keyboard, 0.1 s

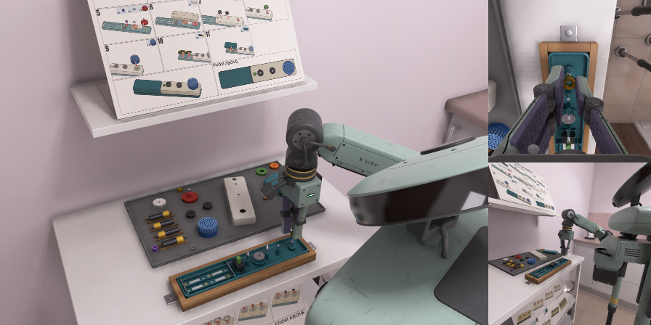R 120 671 753, 0 100 0, 46 0 -89, 13. Base. Camera 1611, 1 55 83, 100 -1 0

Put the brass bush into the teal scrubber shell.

> x4
